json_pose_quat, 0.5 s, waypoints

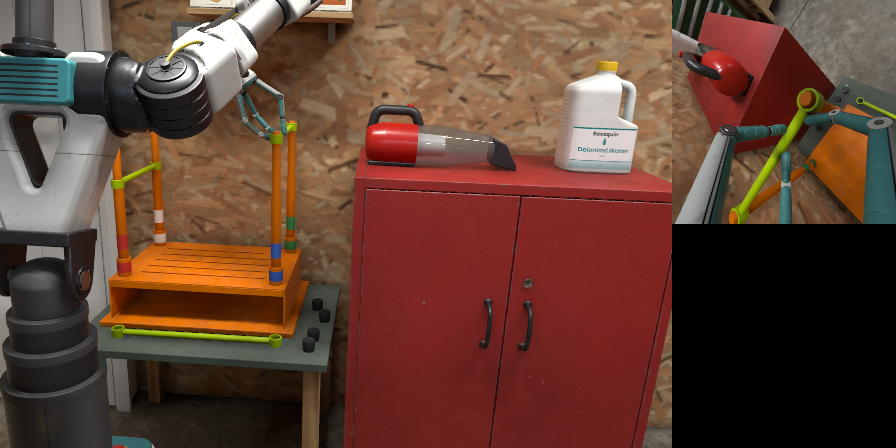R 621 -294 970, 2 -67 -74, 2 74 -67, 40, tips 0 -1 195, 32 22 187, -33 23 187. Base. Camera -821 -520 1154, 96 6 -28, 7 -100 3
{"arm": {"position": [0.621, -0.294, 0.970], "rotation": [0.013, 0.008, 0.934, -0.358], "gripper": 0.040, "thumb": [0.000, -0.001, 0.195], "index": [0.032, 0.022, 0.187], "middle": [-0.033, 0.023, 0.187]}, "base": [0.000, 0.000, 0.000]}

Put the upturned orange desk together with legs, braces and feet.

{"arm": {"position": [0.621, -0.295, 0.877], "rotation": [0.016, 0.010, 0.934, -0.358], "gripper": 0.041, "thumb": [0.000, 0.009, 0.191], "index": [0.031, 0.016, 0.186], "middle": [-0.032, 0.017, 0.186]}}
